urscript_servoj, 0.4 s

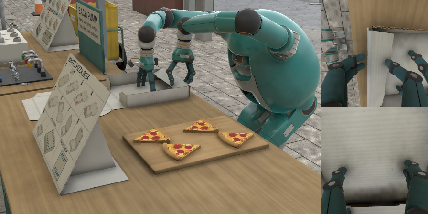R joints 130 35 -87 64 -77 86 -31, 611 -5 16, 1 0 -100, -4 -100 0, 126, tips 0 -75 146, 12 75 146, -12 75 146. L joints 143 57 -97 109 -75 75 76, 493 65 53, 10 -1 -99, 99 -3 10, 44, tips 0 32 146, 12 -29 146, -12 -29 147. Torso joints 304. Base. Camera 1320 1634 647, -40 -84 -37, -90 43 0
servoj([2.2719, 0.6026, -1.5212, 1.1123, -1.3456, 1.5016, -0.5440]) # right
rq_move(0) # right
set_thumb([0.000, -0.075, 0.146]) # right
set_index([0.012, 0.075, 0.146]) # right
set_middle([-0.012, 0.075, 0.146]) # right
servoj([2.4946, 0.9987, -1.6917, 1.8985, -1.3030, 1.3119, 1.3298]) # left
rq_move(166) # left
set_thumb([0.000, 0.032, 0.146]) # left
set_index([0.012, -0.029, 0.146]) # left
set_middle([-0.012, -0.029, 0.147]) # left
set_torso([0.304])
set_base([0.000, 0.000, 0.0000])

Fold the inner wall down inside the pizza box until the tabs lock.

servoj([2.2562, 0.6031, -1.5247, 1.1122, -1.3495, 1.4861, -0.5511]) # right
set_thumb([0.000, -0.074, 0.146]) # right
set_index([0.012, 0.073, 0.147]) # right
set_middle([-0.012, 0.072, 0.147]) # right
servoj([2.4712, 1.0057, -1.7000, 1.8813, -1.3111, 1.3075, 1.2972]) # left
rq_move(188) # left
set_thumb([0.000, 0.026, 0.145]) # left
set_index([0.012, -0.025, 0.146]) # left
set_middle([-0.012, -0.024, 0.147]) # left
set_base([0.000, 0.000, 0.0001])
